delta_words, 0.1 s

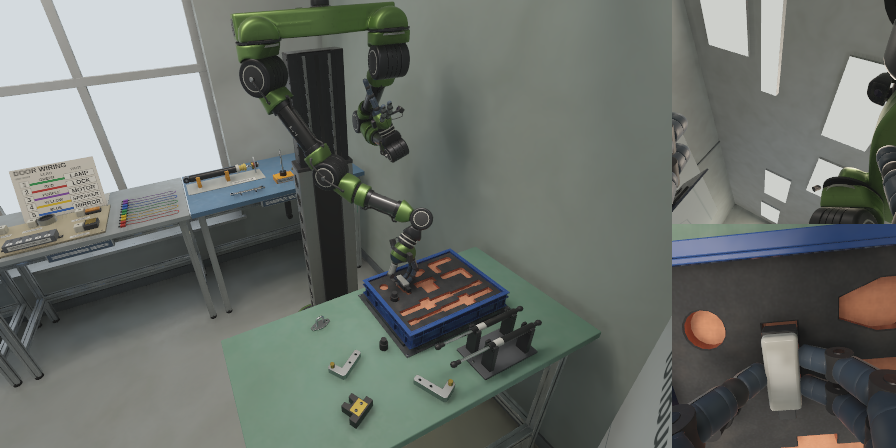R 178 831 988, 1 100 -1, 91 0 42, 18, tips 0 -19 145, 12 17 146, -12 17 146. L 117 257 1264, -23 -85 -48, -38 -37 85, 126, tips 0 75 145, 12 -74 147, -12 -74 147. Base. Camera 930, -3 51 86, 100 7 0

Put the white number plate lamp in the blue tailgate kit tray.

R down 9 tipaway 0 close 15t500509497i500492497m500492497 L right 0 tipaway 0 B500500500
